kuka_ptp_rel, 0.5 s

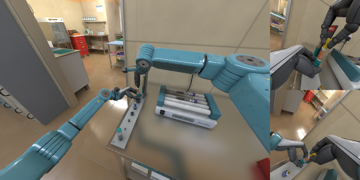R joints 111 26 -93 88 65 -78 70, 619 -111 151, 0 0 -100, 100 -9 0, 3, tips 14 37 125, 24 54 125, 6 57 126. L joints 64 3 -47 56 -91 42 -160, 618 -118 58, -28 -86 -42, -95 31 0, 11, tips 16 -33 124, 22 -57 125, 4 -62 125. Torso joints 259. Base. Head -10 36. Camera 173 -16 449, 79 -14 -59, -17 -99 0

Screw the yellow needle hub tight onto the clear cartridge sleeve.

R: PTP_REL {A1 -0.12, A2 0.27, A3 0.14, A4 0.19, A5 0.00, A6 0.29, A7 -0.16}
R: GRIP(6.5)
R: SET_thumb({thumb_x -2.1, thumb_y -20.2, thumb_z 7.2})
R: SET_index({index_x 1.9, index_y 9.0, index_z 2.9})
R: SET_middle({middle_x 0.4, middle_y 10.0, middle_z 4.3})
L: PTP_REL {A1 0.04, A2 -0.01, A3 -0.05, A4 0.05, A5 -0.08, A6 -0.02, A7 0.13}
L: GRIP(0.1)
